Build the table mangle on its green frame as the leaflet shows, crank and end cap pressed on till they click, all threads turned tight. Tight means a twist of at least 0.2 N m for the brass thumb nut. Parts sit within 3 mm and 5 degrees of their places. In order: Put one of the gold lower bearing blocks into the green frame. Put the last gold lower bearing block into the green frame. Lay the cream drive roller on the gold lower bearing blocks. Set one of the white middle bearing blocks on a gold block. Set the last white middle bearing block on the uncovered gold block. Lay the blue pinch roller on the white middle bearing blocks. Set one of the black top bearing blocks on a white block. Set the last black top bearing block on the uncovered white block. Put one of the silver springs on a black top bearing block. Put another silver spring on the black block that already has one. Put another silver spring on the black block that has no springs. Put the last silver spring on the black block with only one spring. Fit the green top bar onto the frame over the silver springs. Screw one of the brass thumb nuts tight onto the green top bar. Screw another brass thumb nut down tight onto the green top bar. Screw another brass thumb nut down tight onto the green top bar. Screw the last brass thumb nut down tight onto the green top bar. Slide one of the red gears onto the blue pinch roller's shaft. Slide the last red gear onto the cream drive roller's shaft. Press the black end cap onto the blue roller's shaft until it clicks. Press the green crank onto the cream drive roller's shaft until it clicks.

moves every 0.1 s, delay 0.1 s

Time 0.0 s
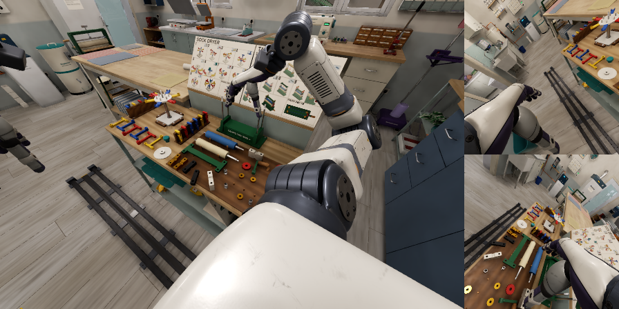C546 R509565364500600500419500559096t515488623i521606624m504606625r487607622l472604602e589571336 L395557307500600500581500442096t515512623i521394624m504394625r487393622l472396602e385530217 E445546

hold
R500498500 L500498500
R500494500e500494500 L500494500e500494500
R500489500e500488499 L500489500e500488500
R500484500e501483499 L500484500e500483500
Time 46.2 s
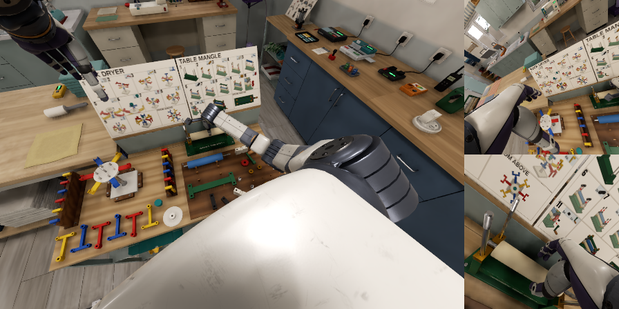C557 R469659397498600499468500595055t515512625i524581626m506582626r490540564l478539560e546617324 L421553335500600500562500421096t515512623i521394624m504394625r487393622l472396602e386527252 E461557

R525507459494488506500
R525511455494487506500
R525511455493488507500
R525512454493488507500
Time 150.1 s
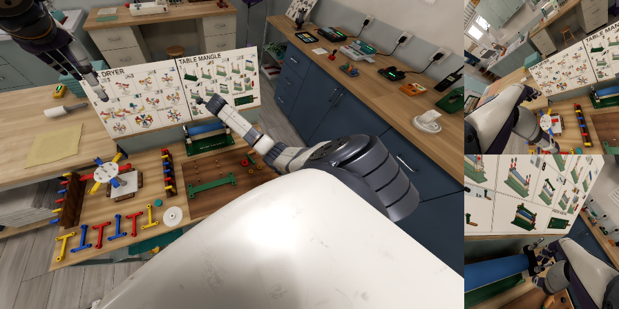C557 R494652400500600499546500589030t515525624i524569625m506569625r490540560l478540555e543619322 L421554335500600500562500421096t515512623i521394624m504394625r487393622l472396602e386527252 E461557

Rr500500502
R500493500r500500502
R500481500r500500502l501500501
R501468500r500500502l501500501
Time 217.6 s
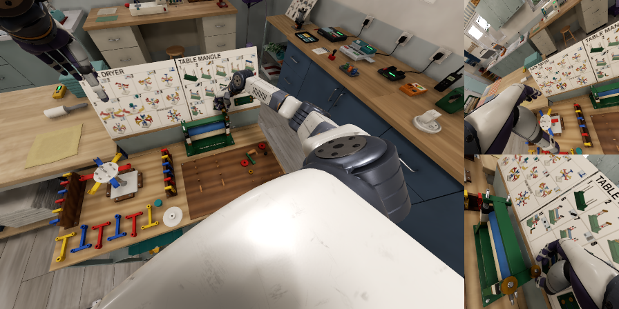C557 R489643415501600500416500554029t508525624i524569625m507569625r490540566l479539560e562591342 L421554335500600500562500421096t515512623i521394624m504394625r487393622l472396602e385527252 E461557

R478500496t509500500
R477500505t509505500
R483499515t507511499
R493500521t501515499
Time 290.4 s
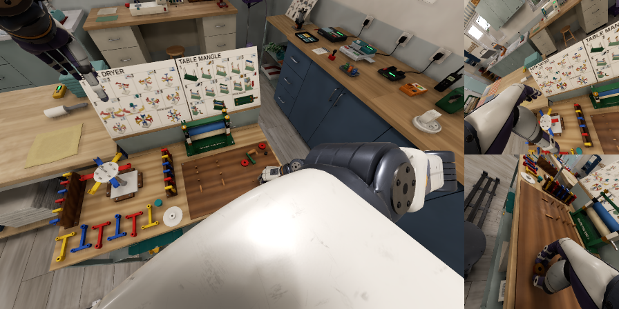C557 R545691328500600500402500522020t515527625i524561626m506563625r490540566l479539560e615584292 L421553335500600500562500421096t515512623i521394624m504394625r487393622l472396602e386527252 E461557

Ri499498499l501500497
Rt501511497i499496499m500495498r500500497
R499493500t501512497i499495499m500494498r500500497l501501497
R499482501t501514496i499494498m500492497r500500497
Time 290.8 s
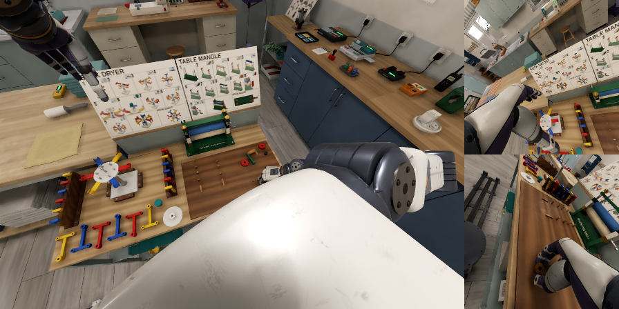C557 R545690328500600500402500522018t515529624i524562625m506562625r490540563l479539557e615583293 L421553335500600500562500421096t515512623i521394624m504394625r487393622l472396602e386527252 E461557

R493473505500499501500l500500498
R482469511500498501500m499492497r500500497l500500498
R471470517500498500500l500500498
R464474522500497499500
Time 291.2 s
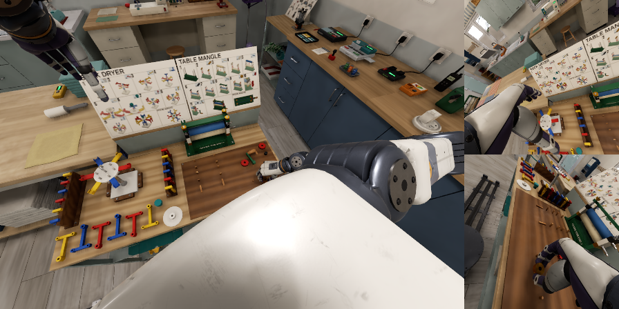C557 R540680331499600500402499520018t515529624i524562625m506562625r490540560l479540554e616576299 L421553336500600500562500421096t515512623i521394624m504394625r487393622l472396602e385527253 E461557

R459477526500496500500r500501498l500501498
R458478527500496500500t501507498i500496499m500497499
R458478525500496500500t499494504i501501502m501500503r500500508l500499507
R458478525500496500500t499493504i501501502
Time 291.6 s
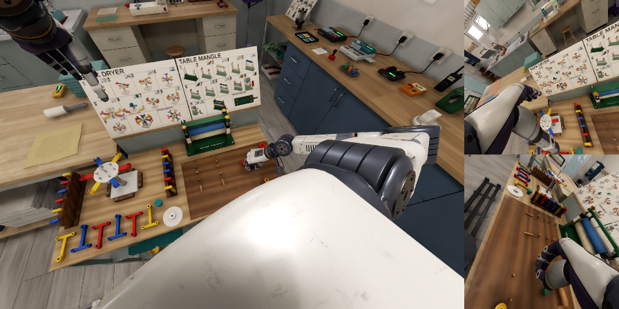C557 R523670342500600500401500514000t516543620i523555623m506553622r490541558l479541552e611579308 L421553335500600500562500421096t515512623i521394624m504394625r487393622l472396602e386527252 E461557

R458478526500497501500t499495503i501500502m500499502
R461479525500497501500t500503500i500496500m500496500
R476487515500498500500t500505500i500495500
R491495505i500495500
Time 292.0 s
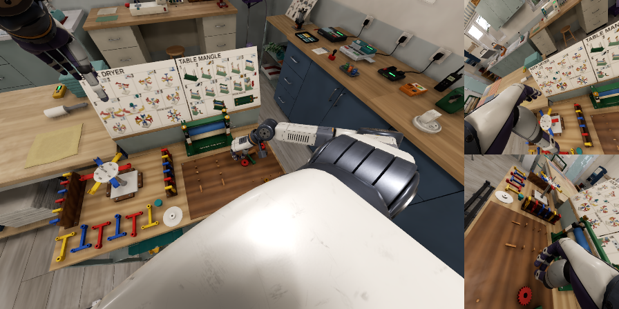C557 R506661352500600500400500509000t515540624i524554625m506551625r490540566l479539560e600591316 L421553335500600500562500421096t515512623i521394624m504394625r487393622l472396602e386527252 E461557

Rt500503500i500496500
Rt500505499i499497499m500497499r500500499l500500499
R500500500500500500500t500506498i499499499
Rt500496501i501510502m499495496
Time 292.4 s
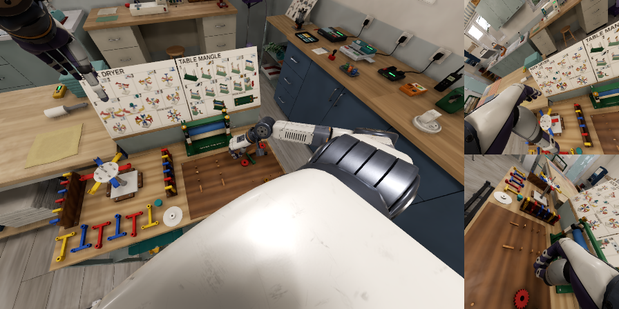C557 R506661353500600500400500509000t515541624i524551625m507551625r490540566l479539560e599591316 L421553336500600500562500421096t515512623i521394624m504394625r487393622l472396602e385527253 E461557

Rt499477503i500528504m498487478
R500500500t498457501i495542501m498488462
Rt498460500i492542497m500496459r500500501
Rt501467496i493528495m501505471l500500501
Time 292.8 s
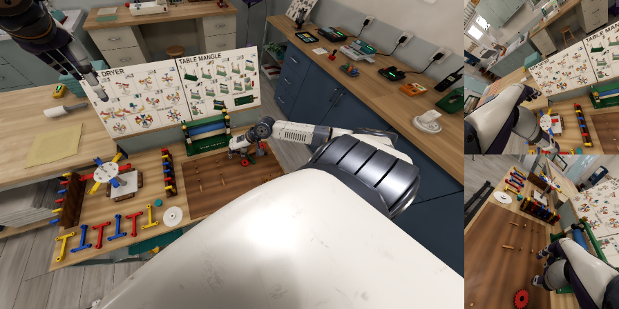C557 R506661353500600500400500509043t514506627i520591628m505538589r490540565l478539559e600591316 L421553335500600500562500421096t515512623i521394624m504394625r487393622l472396602e386527252 E461557

Rt501482496i495514496
Rt501490497m501503495
Rm501501498
hold
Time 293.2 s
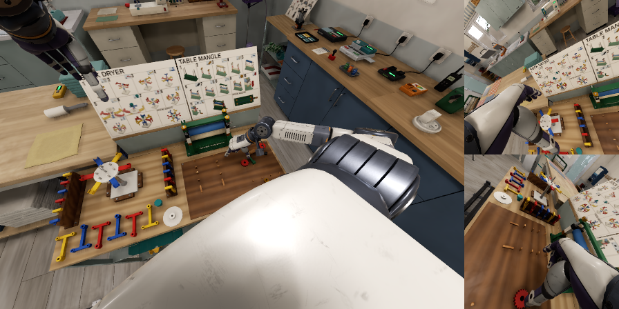C557 R506661353500600500400500509069t515489623i515603625m506543575r490540566l478539560e600591316 L421553335500600500562500421096t515512623i521394624m504394625r487393622l472396602e386527252 E461557

hold
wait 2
R504502498502504498500t500513502i500493501
R507505496504508496500t500518502i500488501
R511507493506511494500i500489500
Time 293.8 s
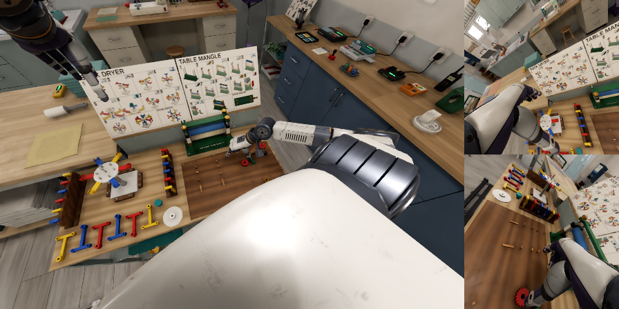C557 R507662352502600502401502513063t515493624i515599626m506543574r490540566l478539560e600591315 L421553335500600500562500421096t515512623i521394624m504394625r487393622l472396602e386527252 E461557

R513508491507513493500t500512500i500494499
R514509491507514493500t500511500i500493499
R513509492508515493500t500513500i500489500
R513509492508515492500t500512500i500488500
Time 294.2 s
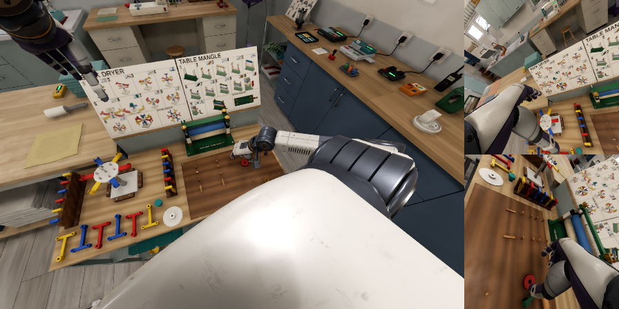C557 R513665349513599510406509532040t515511625i515587625m506543574r490540566l478539560e603594308 L421553336500600500562500421096t515512623i521394624m504394625r487393622l472396602e386527253 E461557

R514509492508515492500i500488500
R514509493508515492500t500500499i500497500l501500499
R514509492508515492500t501507499i501491499m500500498r500500498l501500498
R514510492508515492500t500499500i500497500m499500500r499500500l501500500
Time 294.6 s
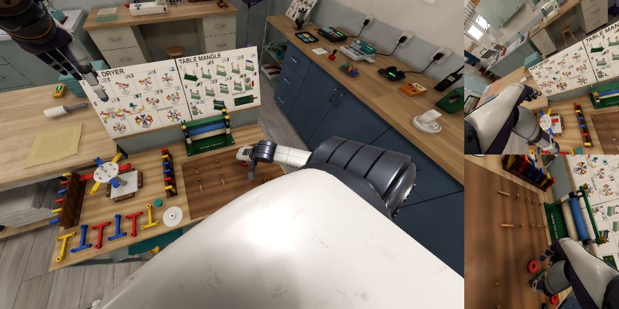C557 R519669346527595516417515554026t515519624i515576626m506543574r490540566l479539560e602603295 L421553335500600500562500421096t515512623i521394624m504394625r487393622l472396602e386527252 E461557

R513509492508515492500t501507499i501490498m500500499r500500498l500500499
R514510492508515492500t500498500i499501500m500500501r500500501l500500501
R514510492508515492500t500499500
R514510492507515491500
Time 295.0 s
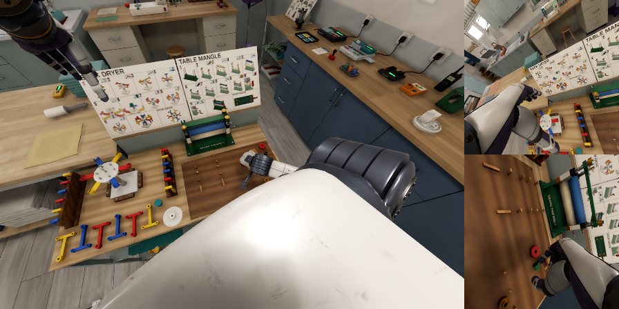C557 R527673342543588519435516574020t515522624i515571625m506543574r490540566l479539559e596613279 L421553335500600500562500421096t515512623i521394624m504394625r487393622l472396602e386527252 E461557

R513509493507515492500
R513510493508515492500
R514510493508515492500
R514510493508515492500
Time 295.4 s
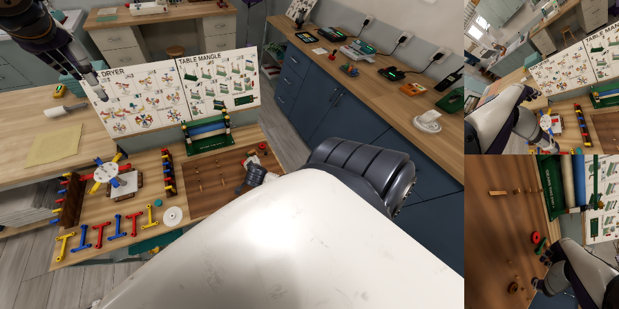C557 R533677339557581516455514588022t515521624i515572625m506543574r490540566l479539560e588619270 L421553335500600500562500421096t515512623i521394624m504394625r487393622l472396602e386527252 E461557

R514510493508515492500
R514510493507515492500
R514509493507515492500
R513510494507515492500
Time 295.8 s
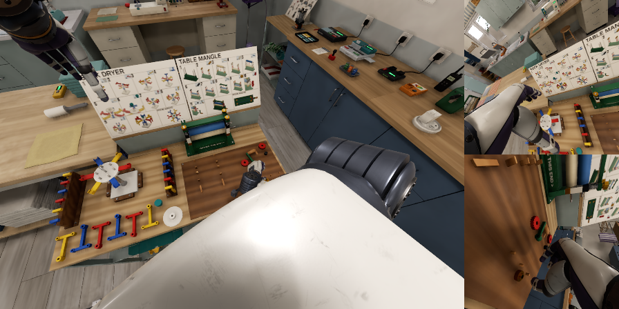C557 R540681336568572510477508597022t515521624i515572625m506543574r490540566l479539560e580624263 L421553335500600500562500421096t515512623i521394624m504394625r487393622l472396602e386527253 E461557

R513510494507514492500
R511507495506511494500
R508505496504508496500
R504503498502504498500
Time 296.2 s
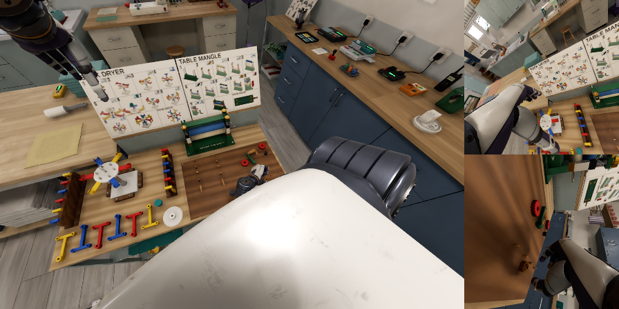C557 R545683333576565504494501600022t515521624i515572625m506543574r490540566l479539560e574626261 L421553335500600500562500421096t515512623i521394624m504394625r487393622l472396602e386527252 E461557

hold
hold
R500509500500500499500e499501504
R501519500
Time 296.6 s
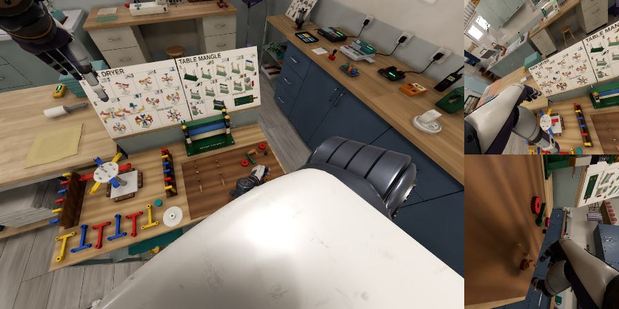C557 R545684333576565504495500600022t515521624i515572625m506543574r490540566l479539560e574627261 L421553335500600500562500421096t515512623i521394624m504394625r487393622l472396602e386527252 E461557

R501522500
R500518499
R499510499
hold
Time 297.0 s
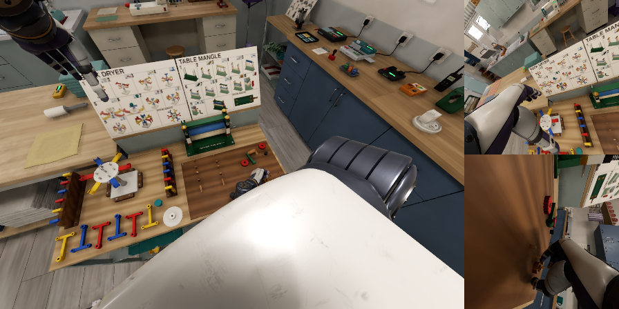C557 R545692333577564503496500600022t515521624i515572625m506543574r490540566l479539560e572628262 L421553335500600500562500421096t515512623i521394624m504394625r487393622l472396602e386527252 E461557

R500501500
hold
Rt500504500i500496500
hold
Rt500504500i500496500
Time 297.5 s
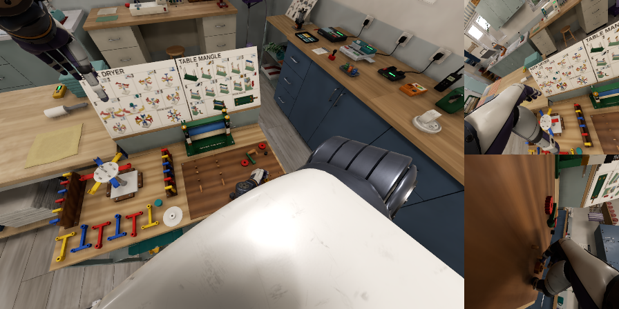C557 R545693333577564503495500600020t515522624i515571625m506543574r490540566l479539560e571628262 L421553335500600500562500421096t515512623i521394624m504394625r487393622l472396602e386527252 E461557

Rt500504500i500496500
Ri500496500
Rt500503500i500496500
Rt500503500i500496500
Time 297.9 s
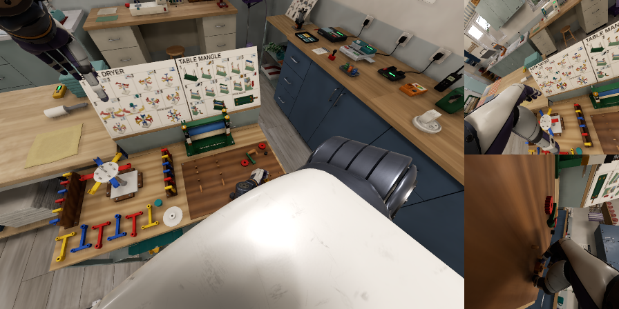C557 R545693333577564503495500600014t515526624i515567625m506543574r490540566l479539560e572628262 L421553335500600500562500421096t515512623i521394624m504394625r487393622l472396602e386527252 E461557

Rt500504500i500495500
Ri500495500
Ri500497499
Rt501509498i501491497m500500498r500500498l500500498
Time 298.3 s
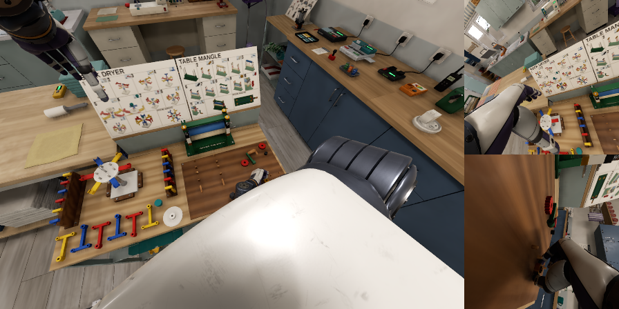C557 R545693333577564504495500600011t515528624i515564626m506543574r490540566l479539560e572628262 L421553335500600500562500421096t515512623i521394624m504394625r487393622l472396602e386527252 E461557

Rt502515496i503485495m500500497r500500497
R500498500t502517495i503484495l501500497
R500488500t502518495i503484495m500500497r500500497
R499479501500500501500t501515496i501486496m500500497r500500497l501501497
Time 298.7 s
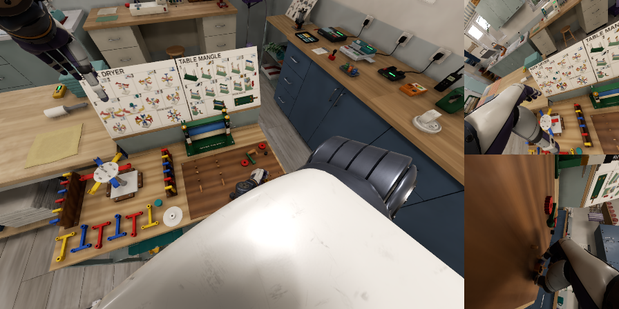C557 R545692333577564503495500600009t515529624i516563625m506544571r490540564l479539557e572628262 L421553335500600500562500421096t515512623i521394624m504394625r487393622l472396602e386527252 E461557

R493476504500500507500t501509498i501491498m500500497
R488479508499500513500t501507498i501492498m500500497r500500497l500500498
R484485511499500516500i501492498m500500497r500500497l500500498
R482491511499500518500m500500497l500500498
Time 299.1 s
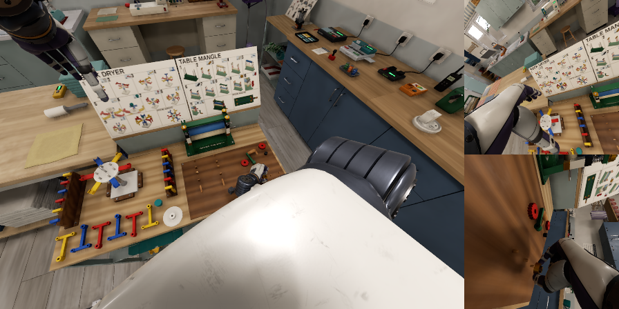C557 R541683335568573503495500600009t515529624i516564626m507544568r491540560l479540554e574626261 L421553336500600500562500421096t515512623i521394624m504394625r487393622l472396602e386527253 E461557

R481494512499500519500t500507498m500500497r499501498
R482494512499500519500e505498504
R482493512499500519500m500501498l500501499e505498505
R483494511499500519500e505498504
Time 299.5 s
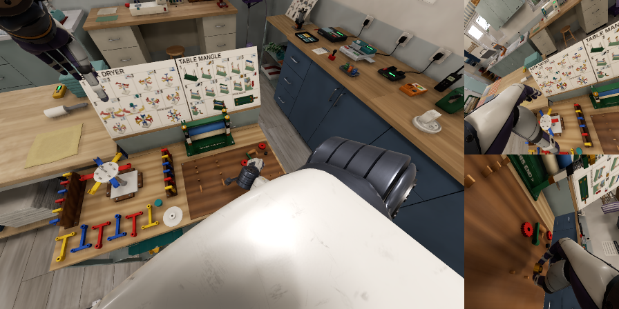C557 R533681340546589502495500600010t515529624i515563626m507544564r490541558l479540553e576626262 L421553335500600500562500421096t515512623i521394624m504394625r487393622l472396602e386527252 E461557

R482494511499500520500r500501499
R482495511499500519500
R483496512499500519500
R483498512499500519500
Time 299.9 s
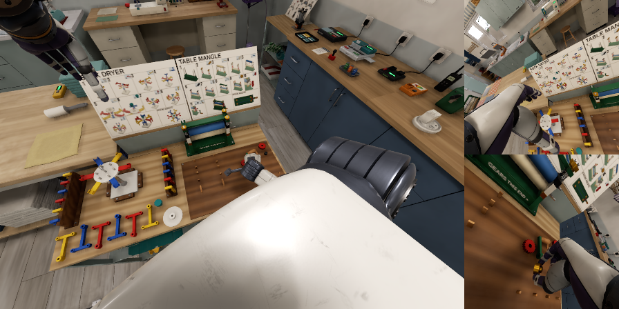C557 R524679345519598501495500600010t515529624i515563626m507545563r490542557l479541552e577625263 L421553335500600500562500421096t515512623i521394624m504394625r487393622l472396602e386527252 E461557

R483501511499500519500t501509498i502490497r500501499l500501499
R483503512499500519500t500508498i501492497
R483505512499500519500t501509498i502490497
R482506511499500519500t501511497i502489497
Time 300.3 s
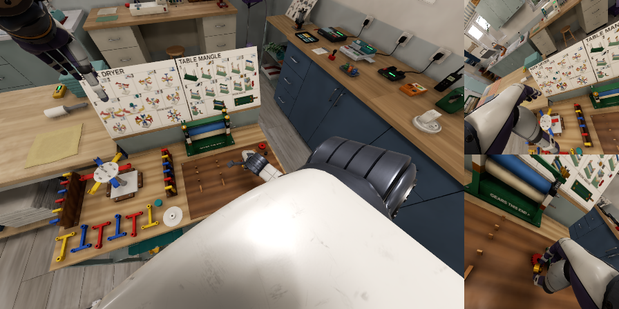C557 R515680351488599499495500600010t515529624i515563625m507545563r490542556l478542551e578625265 L421553335500600500562500421096t515512623i521394624m504394625r487393622l472396602e386527252 E461557

R482506511499500519500t501513496i502487496r500501499
R482506512499500519500t501515496i502486496m500500499
R483506512499500519500t501516496i502484495
R483507511499500519500t502517495i503483494
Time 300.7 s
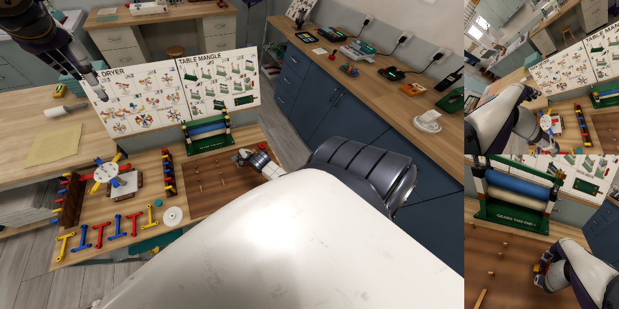C557 R507682355465594498495500600009t515530624i516563625m507545563r490543556l478542551e578625268 L421553335500600500562500421096t515512623i521394624m504394625r487393622l472396602e386527252 E461557

R482507511499500519500t502516495
R483508511499500519500
R487511509500500515500
R492516506500500510500
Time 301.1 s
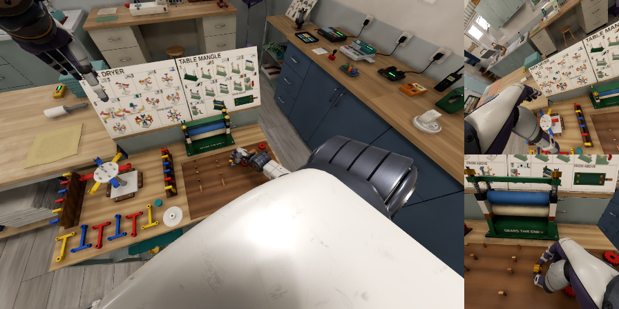C557 R498686360439579497495500600009t515530624i516563625m507545562r490543556l478542551e580625276 L421553335500600500562500421096t515512623i521394624m504394625r487393622l472396602e386527252 E461557

R496516502
R499514501t502512497i501489497
R500508500t502507498i500493498
hold
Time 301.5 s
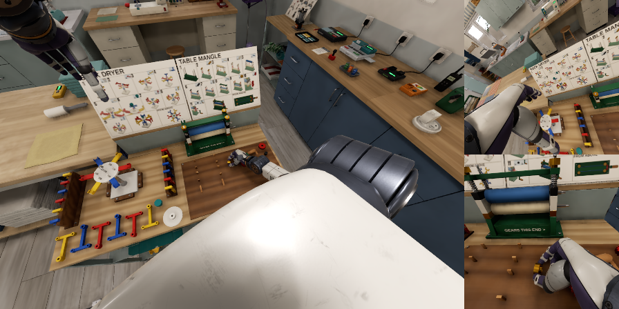C557 R497691361436577497495500600009t515530624i516563625m507545562r490543556l478542551e579625279 L421553335500600500562500421096t515512623i521394624m504394625r487393622l472396602e386527252 E461557

Rm500500501
R500500499r500500501
hold
hold
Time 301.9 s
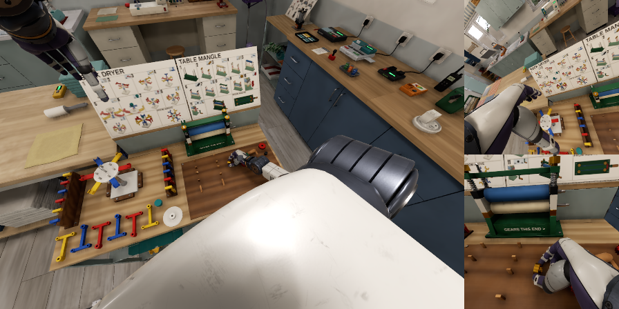C557 R497691361436577497495500600010t516529624i515563625m507545563r490543557l478542551e579625279 L421553335500600500562500421096t515512623i521394624m504394625r487393622l472396602e386527252 E461557

Rt500504499i500496499
Rt500499500i500499500r500500499
Rt500498500i500502500
Rt500496500i500504500
Rt500493500i500509500m500500502r500499502l500499501
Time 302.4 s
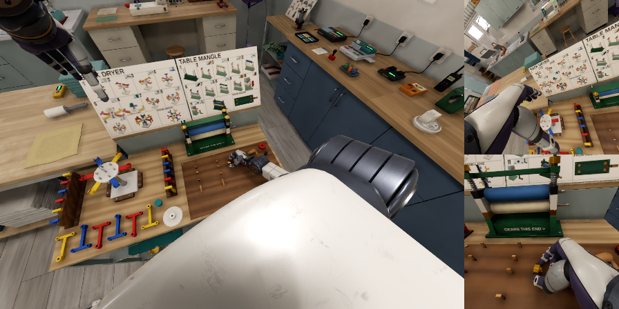C557 R497691361436577497495500600013t515527624i515565625m507545563r490543556l478542551e579625279 L421553335500600500562500421096t515512623i521394624m504394625r487393622l472396602e386527252 E461557

Rm500499505r500498504l501497503
Rt500496500i500505500m500500506r500499503l500499504
Rt500499500m500500506r500499506l500499503
R499500500500500498500m500500506r500499505l500501504
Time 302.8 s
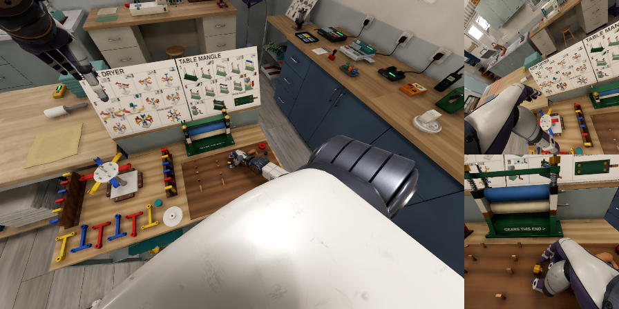C557 R497691361436577497495500600022t515521624i515573626m507544568r490541559l479540553e579625279 L421553335500600500562500421096t515512623i521394624m504394625r487393622l472396602e386527252 E461557

R498499500501500494500r500500504l501499505
R497498500501500488500r500500502
R497498500501500483500r500500502e479510488
R497498500502500481500m499500501
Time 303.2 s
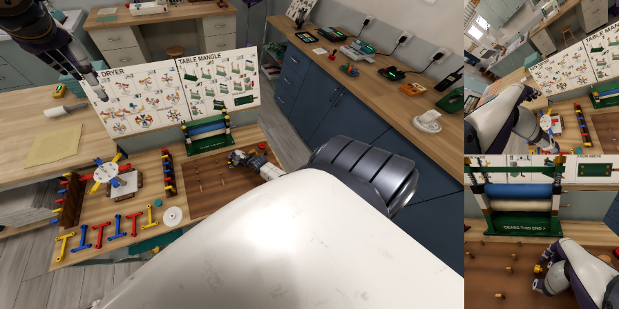C557 R497691361446584498495500600022t515521624i515573625m507544573r490541564l479539559e572628275 L421553335500600500562500421096t515512623i521394624m504394625r487393622l472396602e385527252 E461557

R496498500502499481500
R496498500502499481500
R496498500502500481500
R496498499502500481500e481505505
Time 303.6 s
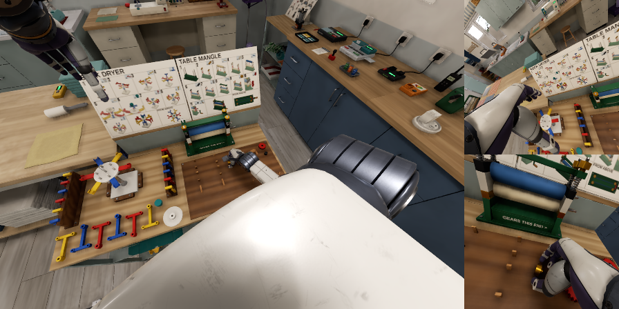C557 R497691361468595499494499600022t515521624i515573625m506544574r490541566l479539559e565631273 L421553335500600500562500421096t515512623i521394624m504394625r487393622l472396602e386527253 E461557

R496498499502500480500e488503514
R496499500502499480500e488502516
R496500500501499480500e488502519
R496501499501500481500e487501520
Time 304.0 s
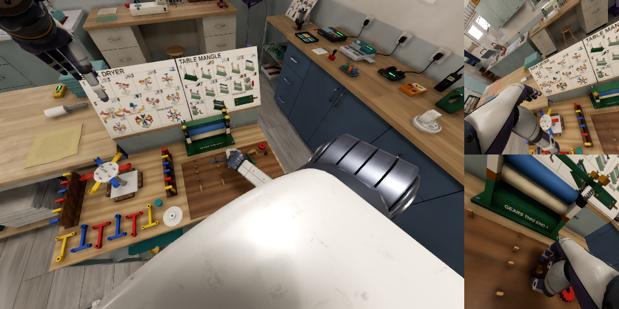C557 R496690361499600502493498600022t515521624i515573625m506544574r490541566l479539559e558632279 L421553335500600500562500421096t515512623i521394624m504394625r487393622l472396602e386527253 E461557

R496501500502500481500e483501516
R496501500502499481500e479501513
R495501499501499480500e481500518
R496501499501500480500e482499521
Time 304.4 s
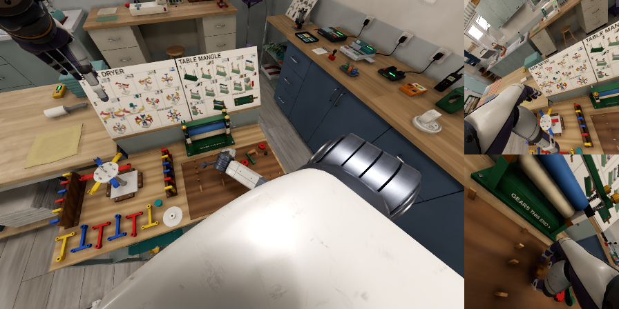C557 R495691361527596504492498600022t515521624i515573625m506544574r490541566l479539559e550633286 L421553335500600500562500421096t515512623i521394624m504394625r487393622l472396602e386527252 E461557

R497501500502500480500e481498520
R496502500502499481500e480496521
R496502499501499481500e478496519
R497503500501500481500
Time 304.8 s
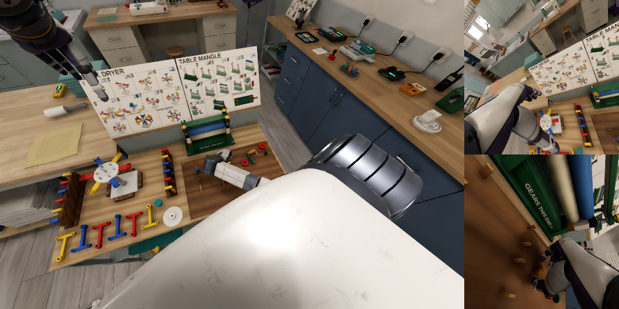C557 R495691360550586506491498600022t515521624i515573625m506544574r490541566l479539559e544632293 L421553335500600500562500421096t515512623i521394624m504394625r487393622l472396602e386527252 E461557

R497503499501500481500
R497502499502499483500
R497502499501499487500
R499502500501500492500
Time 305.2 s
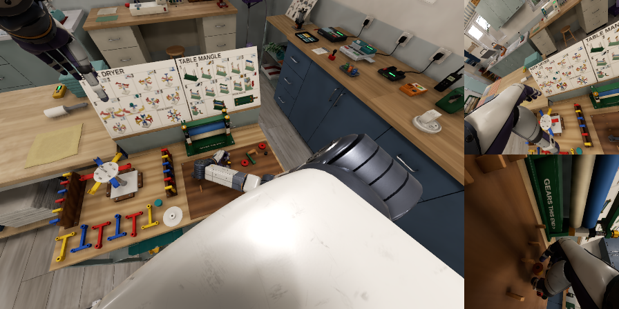C557 R495691360571570508490499599022t515521624i515573625m506544574r490541566l479539559e534631297 L421553335500600500562500421096t515512623i521394624m504394625r487393622l472396602e386527252 E461557

hold
hold
hold
hold
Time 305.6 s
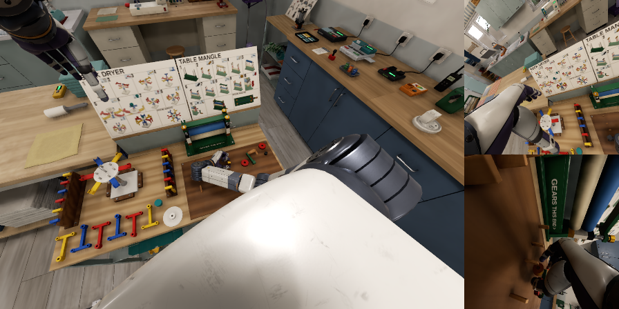C557 R494691360576564508490499599022t515521624i515573625m506544574r490541566l479539559e530630298 L421553335500600500562500421096t515512623i521394624m504394625r487393622l472396602e386527252 E461557

Rt500504500i500495500
hold
Rt500504500i500495500
Rt500504500i500495500
Ri500495500
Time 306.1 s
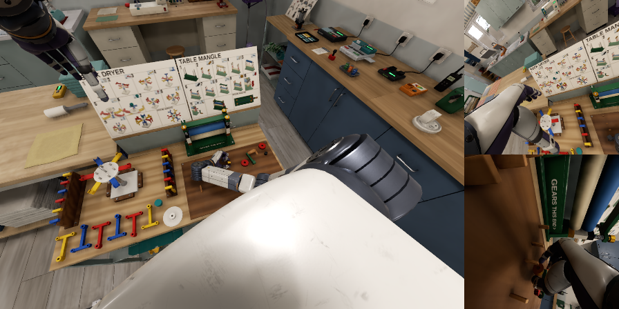C557 R495691360576564508490499599017t515525624i516569626m506544574r490541566l479539559e530630298 L421553335500600500562500421096t515512623i521394624m504394625r487393622l472396602e386527252 E461557

Rt500503500i500495500
Rt500504500i500494500
Ri500496500
Ri500495499
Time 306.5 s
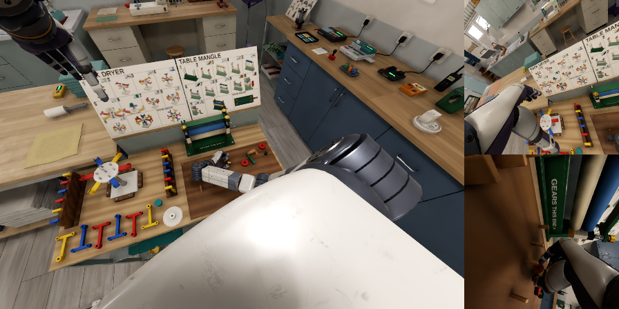C557 R495692360576564508490499599011t515527624i516564626m506544574r490541566l479539559e530630298 L421553335500600500562500421096t515512623i521394624m504394625r487393622l472396602e386527252 E461557

Rt500509497i501490496m500500498r500500498l500500498
Rt501515495i502484494m500500497r500500497
Rt502517495i503483494l501500497
R500498500499500502500t502518495m500500497r500500497
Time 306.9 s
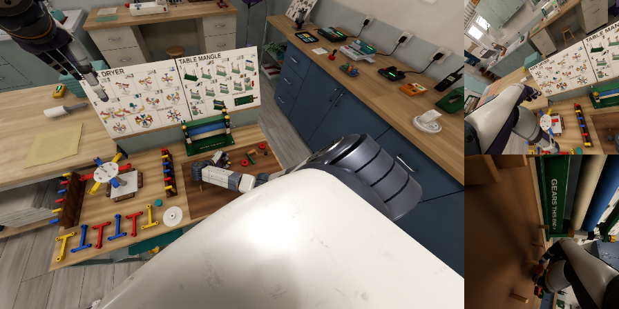C557 R495692360576564508490499599010t515528624i515561625m506544573r490541564l479539558e530630298 L421553335500600500562500421096t515512623i521394624m504394625r487393622l472396602e386527252 E461557

R500495500499500505500m500500497r499500497l501501497
R501492500499500508500m500500497
R502491500499500510500t501517495m500500497r500500497l500500498
R502492500499500512500m500500497l500500498
